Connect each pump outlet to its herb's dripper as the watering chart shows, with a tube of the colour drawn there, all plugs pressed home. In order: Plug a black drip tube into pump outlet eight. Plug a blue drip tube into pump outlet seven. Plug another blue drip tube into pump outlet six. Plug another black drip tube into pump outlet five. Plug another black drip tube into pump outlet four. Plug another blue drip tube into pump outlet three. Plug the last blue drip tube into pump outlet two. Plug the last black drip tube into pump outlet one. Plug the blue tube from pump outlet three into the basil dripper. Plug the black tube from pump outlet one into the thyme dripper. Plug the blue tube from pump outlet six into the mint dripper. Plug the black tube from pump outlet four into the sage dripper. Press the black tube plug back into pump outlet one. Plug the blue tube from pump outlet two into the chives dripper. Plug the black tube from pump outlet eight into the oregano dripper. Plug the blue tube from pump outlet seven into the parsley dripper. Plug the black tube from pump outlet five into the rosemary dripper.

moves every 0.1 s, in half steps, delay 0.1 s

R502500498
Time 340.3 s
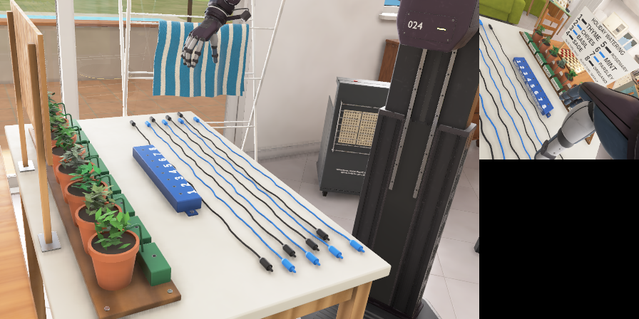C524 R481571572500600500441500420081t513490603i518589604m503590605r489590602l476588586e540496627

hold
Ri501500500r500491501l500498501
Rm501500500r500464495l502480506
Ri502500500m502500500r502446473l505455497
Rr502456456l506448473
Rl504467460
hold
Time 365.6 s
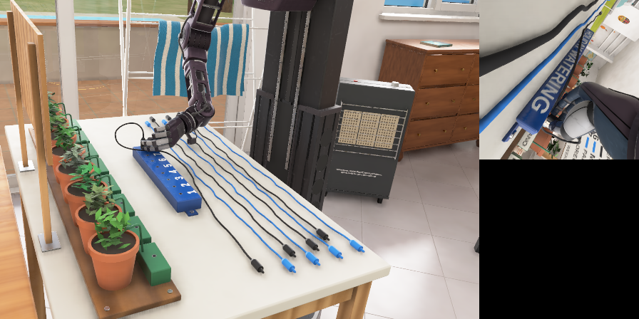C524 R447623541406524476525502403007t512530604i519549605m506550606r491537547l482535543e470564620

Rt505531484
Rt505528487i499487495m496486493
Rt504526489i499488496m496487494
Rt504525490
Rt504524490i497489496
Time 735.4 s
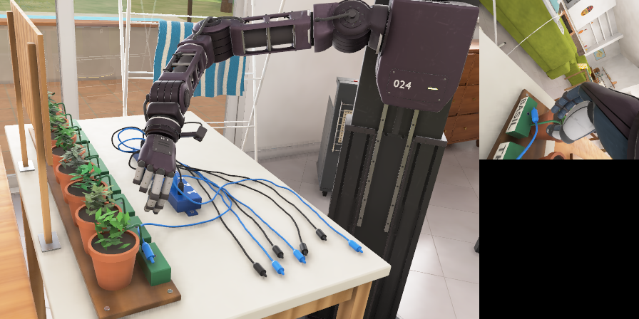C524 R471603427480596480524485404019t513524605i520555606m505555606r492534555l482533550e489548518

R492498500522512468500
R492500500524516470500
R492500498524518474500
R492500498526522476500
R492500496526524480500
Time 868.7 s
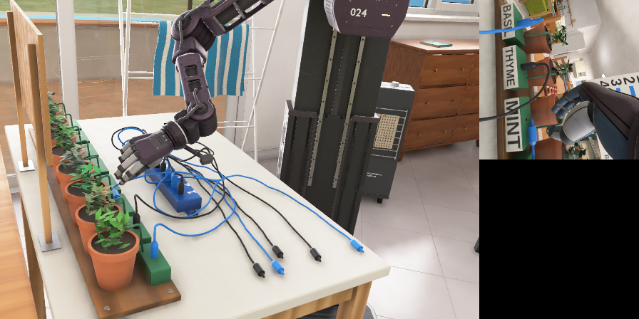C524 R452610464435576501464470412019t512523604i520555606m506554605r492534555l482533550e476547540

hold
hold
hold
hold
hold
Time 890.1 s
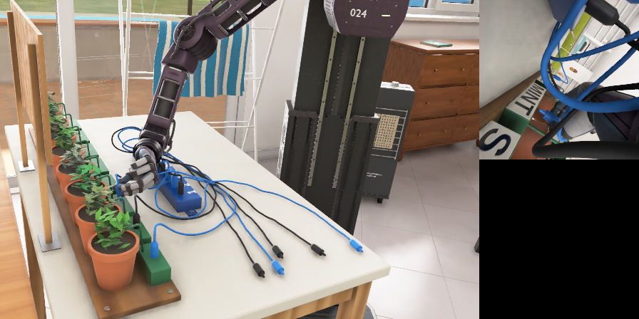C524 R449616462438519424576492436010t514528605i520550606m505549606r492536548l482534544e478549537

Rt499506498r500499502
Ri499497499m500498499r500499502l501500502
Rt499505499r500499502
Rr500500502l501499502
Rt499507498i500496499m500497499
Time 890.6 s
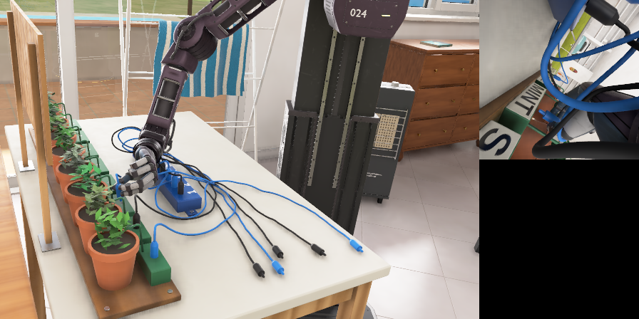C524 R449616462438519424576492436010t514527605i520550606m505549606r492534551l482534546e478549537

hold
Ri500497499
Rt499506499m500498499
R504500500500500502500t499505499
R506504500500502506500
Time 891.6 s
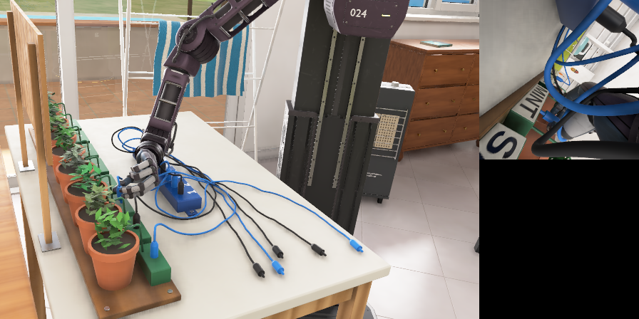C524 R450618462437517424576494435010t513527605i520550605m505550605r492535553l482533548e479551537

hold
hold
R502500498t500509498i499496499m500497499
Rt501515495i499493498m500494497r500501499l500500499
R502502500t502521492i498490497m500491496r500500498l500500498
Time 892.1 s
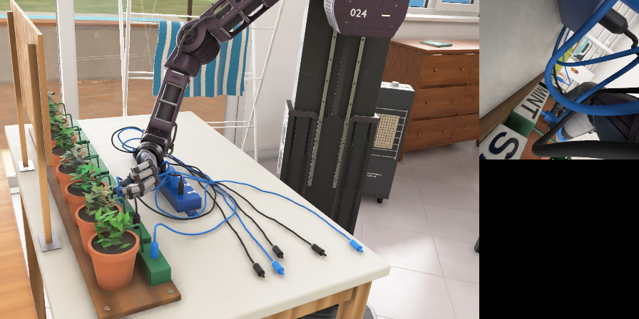C524 R450618462437517424576494435010t513527605i520550605m505550605r492534554l482533548e479551537

hold
Rt502522491i498489496m500490495r500500498l501500498
R502504500t502523491i498488496m499489495r500500498l501501498
R502506500502500498500t503524490i498487495m499488495r500500498
R502506500t503523490i498488495r500500498l500500498
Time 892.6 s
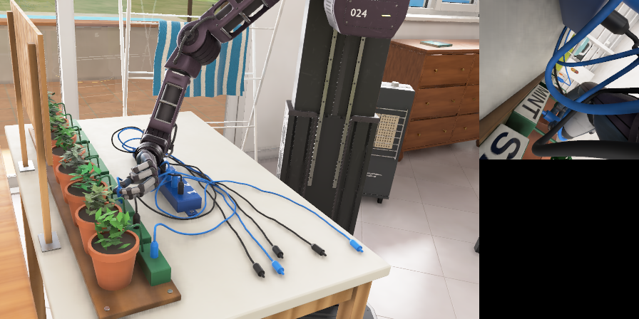C524 R450618462437517424576494435008t512529605i520549606m505550605r492534551l483533545e480552536

R502506500502500498500t503522491m500489495r500500498l500500498
R502508502504500498500t503521492i498490496r500501498
R502508502t503520492m500490495l500501499
Rt503520493
Rt503519493r499501499
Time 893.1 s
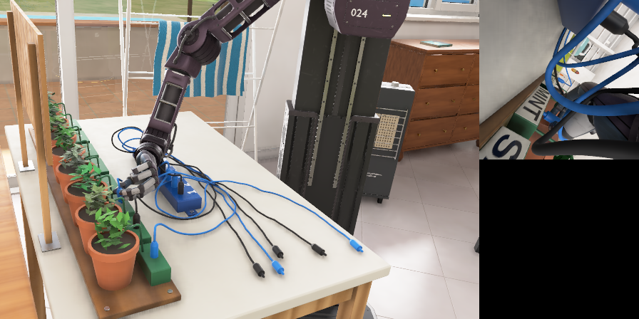C524 R450619462438519424576494436008t511529605i520549606m505550606r492535548l482534543e480552536

Rl500501500
hold
Rm500490496r500501499
R502504502t503516494i499492497m500492496r500500501l500499501
R502502502t502508498i500496499m500496499r500500503l500499503
R502500504t502502499i500499499m501498499r500498507l500499504
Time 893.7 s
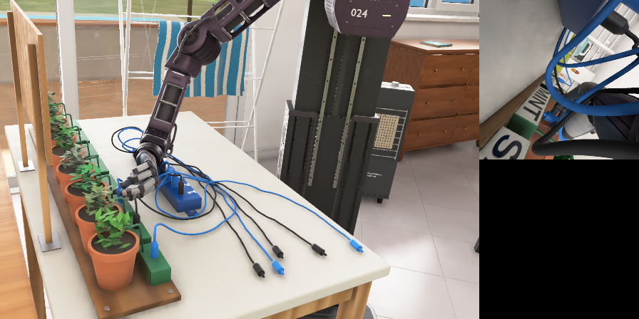C524 R450619462438519424576494436009t511529605i520549606m505550606r491536547l482535543e480552536

R504502506t502502500i500499500m501499500r500499504l500499503
R504502506m501498499
R504500504t502504499r500500502l500500501
Rt502505499i500498499r500499502l500500501
R504500502t502506498r500500502l500500501
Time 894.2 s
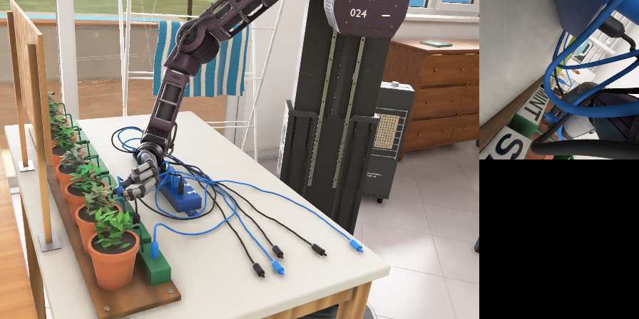C524 R450619463437520425576495435011t512527605i520550606m506550606r492534554l482534547e479551537

Ri500497499m499497499l500500501
Rt502507498i499497499r500500501l501500501
hold
Rt502508498i499496499l501500501
Rt502514496i499493498m500494497
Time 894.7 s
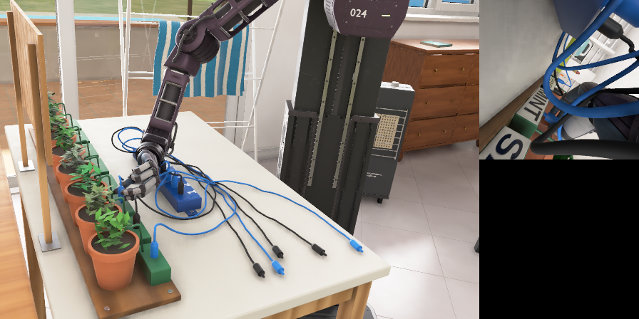C524 R450619463437520425576495435011t512527605i520550606m505550606r492534555l482533549e479551537

Rt504525489i498488495m500488494r500500498l500500499
Rt506536481i497482492m499483491l500500498
Rm499483491r500500497
Rl501500498
R498502502t505532484i492486494m498483491r500500498
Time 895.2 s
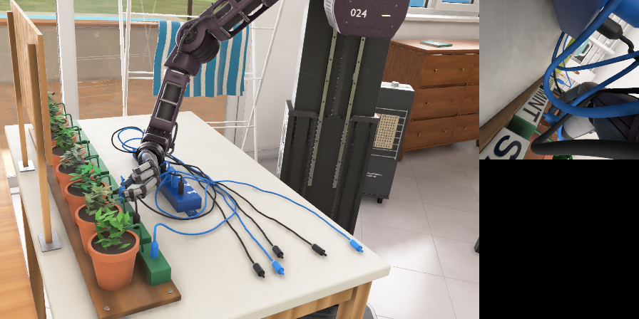C524 R451619463438520424576494436007t511529604i526547605m504550606r492534553l482533547e479551537

R498504502t505529487i492488496m501485493r500500498l500500498
Rt504526489i492489496m501486494r500500498l500500498
R498506500t504522491i494489496m500487494r500500498
R498506500502502500500t504518493i496489496m502488494r500500498l500501498
R500504498t504515495i498490497m501490495r500500498
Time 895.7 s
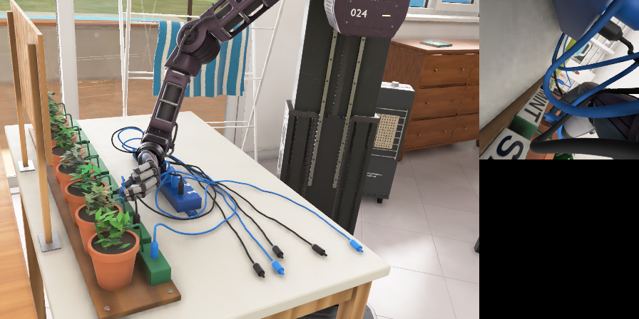C524 R451619464438520424576494436008t510530604i521550606m504551607r492533551l482533545e480552537

Rt504513496i498491497m499491496r500501498
Rt504512496i498492497l500501499
Rt504511497
Rt504512497r500501499
Rt504515495i498491497m500490495
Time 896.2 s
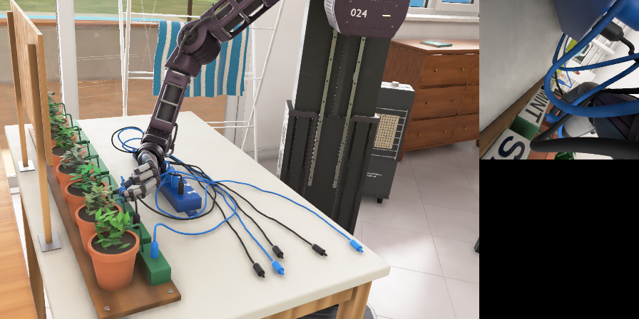C524 R451620463438520424576494436009t510529605i521550606m505550607r492534548l482535543e480552537

Rt504517494i498490497
R498504498502500498500i498491497r499501499
Rt504516495
R498504498m500491496
R498504498502502500500t504515495r500501500
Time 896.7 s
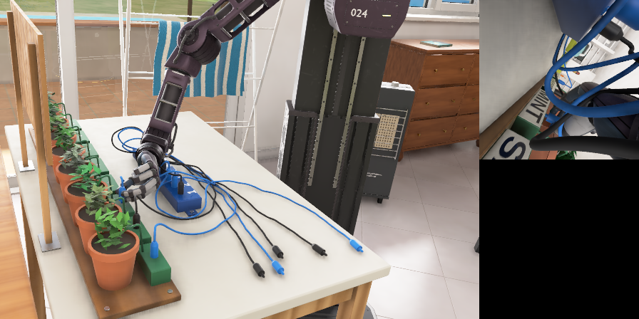C524 R451620463438521424577494436008t510529605i521549606m505550606r491536547l482535543e480552536

Ri498492497
Rt504514495
Rt504514496m500492496
Rt504515495m500491496
Rm500492496
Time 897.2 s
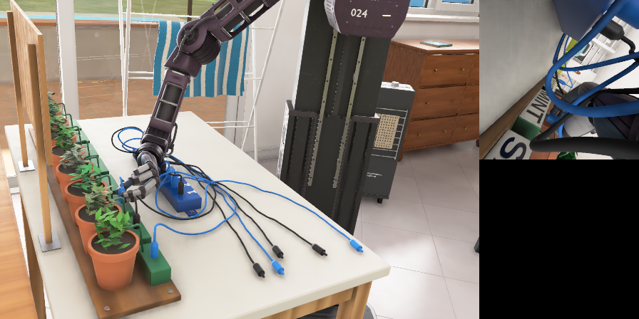C524 R450620463438522425576494435009t509528605i520549606m505550606r491536547l482535543e479552536

R498500498t504508497i499497498m499496497r500500501l500500501
Rt503500499i500503499m499502498r500499504l501498505
Rt503495500i500505500m500505499r500498505
R500496498502504498500t503495500i500505500r500498506l500499503
R502492498510514492500m500504500r500499504l500500501
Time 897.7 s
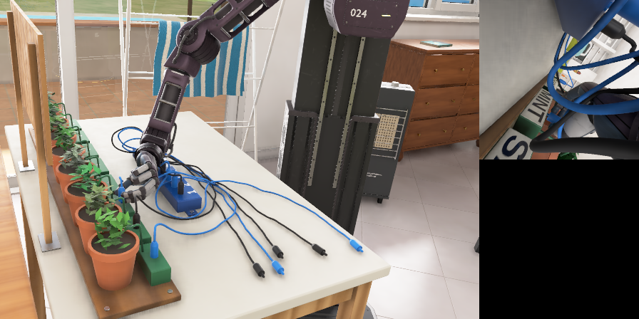C524 R450620463438523425576494435015t512526604i520553605m505553605r491535551l482533547e479551536

R504488498518522484500t501497500i500501500m500501500r500499503l500500501
R510488498524528478500r500500502
R516486502526532476500t500495501l500500501
R510484500522532478500t500499500l500500501
R502488496520530476500t500501500l500500501
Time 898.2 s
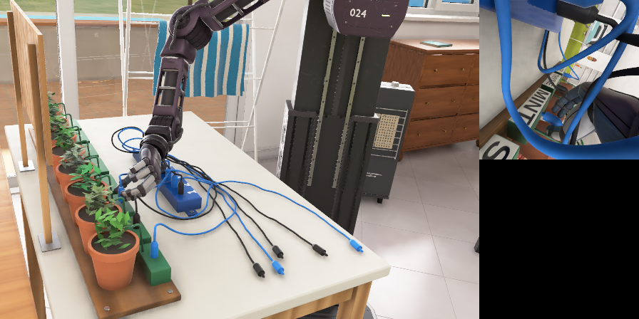C524 R450618463430543443562496421021t513522604i520555605m505555605r492534555l482533548e474544543

R500490494518528474500
R502488492516528474500t499501500
R504488492516528474500
R504490494516528474500
R500490496514528474500
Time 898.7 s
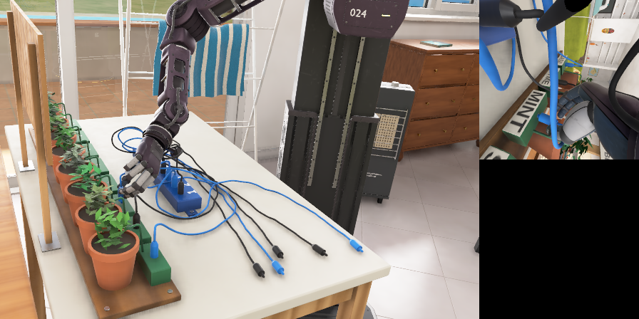C524 R451616463431565467541497409019t513523604i520555605m505555605r492534556l482533549e472540545

R498490498512530474500
R498492498512530472500
R500494498510528472500
R500494498508528470500
R500494498508526472500
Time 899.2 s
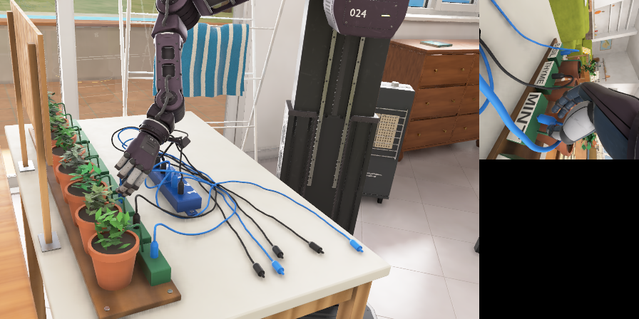C524 R450615462443581489517498401019t512523604i520555605m505555605r492534556l482533549e467533538

R500494498506522476500
R500496498504516484500
R502496500
hold
hold
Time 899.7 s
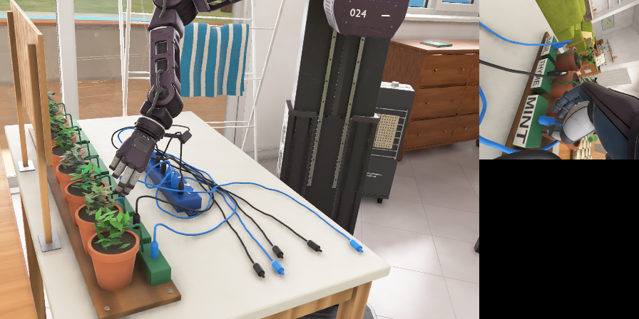C524 R450615462453588498503499400019t512523604i520555605m505555605r492534556l482533549e465530535

hold
hold
hold
hold
R500498506t500503500i500497500m500497500l501499501
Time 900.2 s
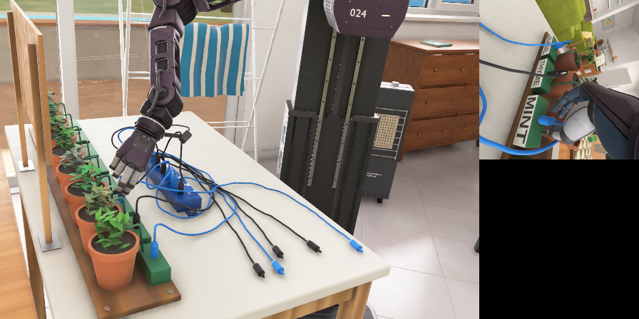C524 R450615462454589498503499400019t512523604i520555605m505555605r492534556l482533549e465529535

R498498508t500504500i500496500m500495500
R498498506i500495500
R500498502502500498500t500504500i500495500m500495500
R504498500t500504500i500496500
R506500500i500501500
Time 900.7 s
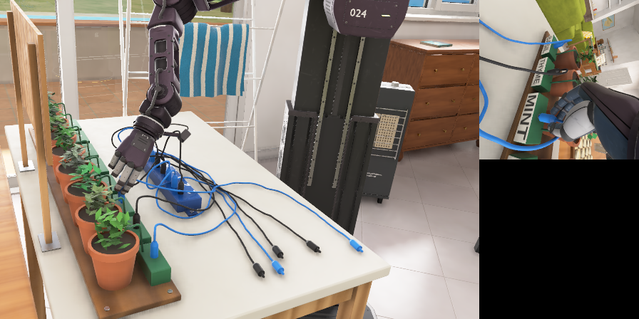C524 R450615463454589498503500400008t513529604i520550606m505549605r492534556l482532550e465529535

R506502500t501504499i499497499m500498499
R504502498t502516493i498491496m499492496r500500498l500500498
R504506500t503522490i498487495m499489494
R504510500r500500497l501500498
R504512502t504524488i497487495m500487493l501500498
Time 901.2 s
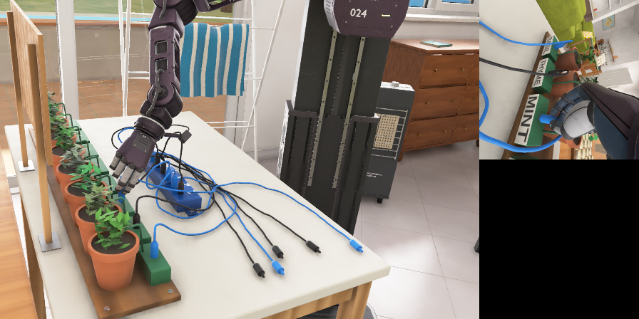C524 R450616463454589498503499400002t513533603i521547604m505547605r492534554l482533548e465530535

R504516504t504527486i496486494m500485492r500500498
R504518504t504529484i496484493m498484491r500500498l500500498
R504518504t503528484i497484493r500500498l500500498
R500512500t503523488i499485494m500487493r500500498
Rt501518492i500487495m499489494r500500498l500501498
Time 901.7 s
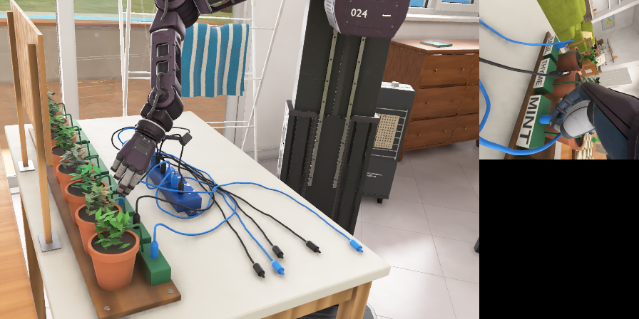C524 R450617462454589498503499400001t514534603i518548605m505547605r492534551l482533546e466531535

R500510502t501512495i500490497m501491496r500501498
R498508502t502506498i498495498m503499500
Rt500502500i498497499m502500501l500501500
Rr500501500l500501501
Rr500501501
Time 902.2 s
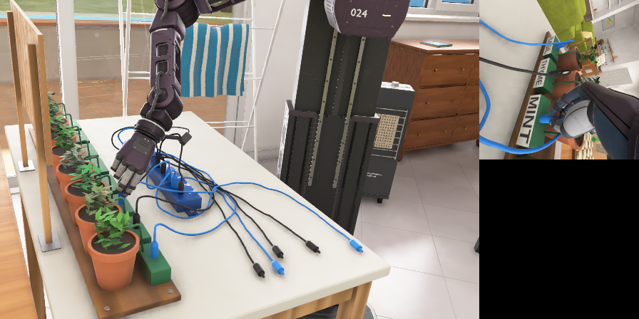C524 R450617463454589498503499400000t514534603i521547605m504543603r492535549l482534544e466531535

hold
Rr499500500
Rt499502499r500500499
R502510502t499501499i498497499m500502501r500500499
R502506502t499497500i499501500m501506502r500500502l501499502
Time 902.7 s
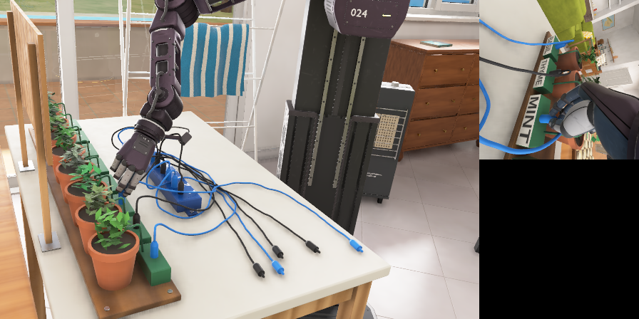C524 R450617463454589498503499400000t514533603i521547605m504543603r492535549l482535545e466531535

R502502502t499493501i500506500m501510502r500498503l500499503
R502498500t499491501i499507500m501512502r500499506l500500503
R510492498i499507500m501512502l500500502
R524480500t500495500m501509501r500500502
R540464502496502502500t500498500i500501500m500502500r500500501l500500501
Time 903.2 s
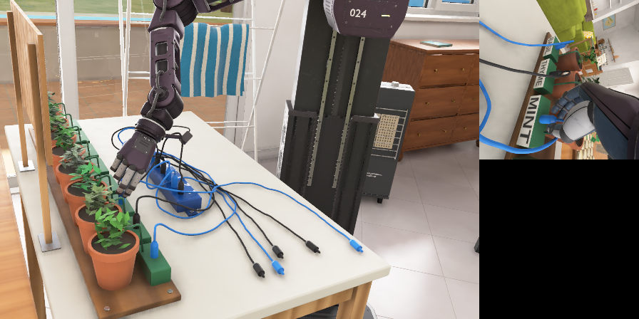C524 R451616463454589499503500400018t513525604i520555605m505555605r492534555l482534548e465530535

R556446502490502506500l500500501
R562428500482502510500m500498500
R560410500474502512500l500499501e486456506
R560406498470502514500
R562414496468502514500
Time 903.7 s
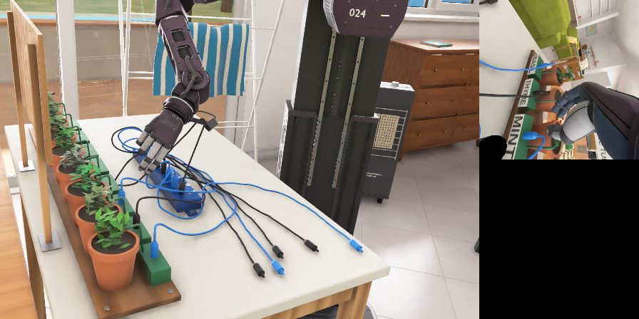C524 R463600462446582484503483402019t513523604i520555605m505555605r492534556l482533550e463524539

R568430499468502512500
R576444499470502510500
R582458499470504506500
R588470499470504502500
R592480501470506496500e562590538
